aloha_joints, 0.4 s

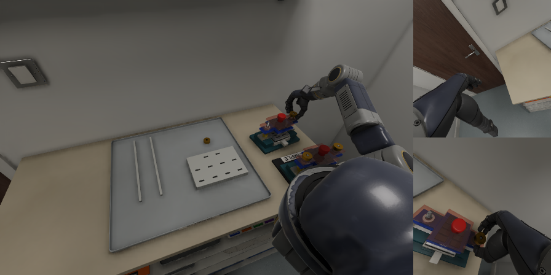R joints 87 75 -61 50 77 -68 -30, 418 -704 128, 0 0 -100, 96 -27 0, 32, tips 15 23 124, 23 70 125, 6 70 125, -10 40 64, -21 38 58. L joints 94 90 -44 97 93 -99 4, 368 450 347, 0 0 -100, -100 0 0, 96, tips 15 12 123, 21 -106 124, 4 -106 125, -13 -107 122, -28 -104 102. Torso joints 596. Base. Head -34 44. Camera 99 -47 601, 59 -41 -70, -57 -83 0
[1.637, 1.563, -0.760, 1.696, 1.627, -1.733, 0.076, 1.00, 0.015, 0.012, 0.123, 0.021, -0.106, 0.124, 0.004, -0.106, 0.125, -0.013, -0.107, 0.122, -0.028, -0.104, 0.102, 1.511, 1.307, -1.066, 0.872, 1.342, -1.192, -0.517, 0.33, 0.015, 0.023, 0.124, 0.023, 0.070, 0.125, 0.006, 0.070, 0.125, -0.010, 0.040, 0.064, -0.021, 0.038, 0.058, 0.596, 0.000, 0.000, 0.000, -0.601, 0.768]

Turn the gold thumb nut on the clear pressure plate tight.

[1.638, 1.563, -0.759, 1.698, 1.628, -1.733, 0.076, 1.00, 0.015, 0.012, 0.123, 0.021, -0.106, 0.124, 0.004, -0.106, 0.125, -0.013, -0.107, 0.122, -0.028, -0.104, 0.102, 1.400, 1.367, -0.972, 0.572, 1.511, -1.351, -1.050, 0.23, 0.015, 0.028, 0.124, 0.023, 0.066, 0.125, 0.007, 0.065, 0.125, -0.010, 0.040, 0.065, -0.021, 0.039, 0.059, 0.596, 0.000, 0.000, 0.000, -0.600, 0.768]
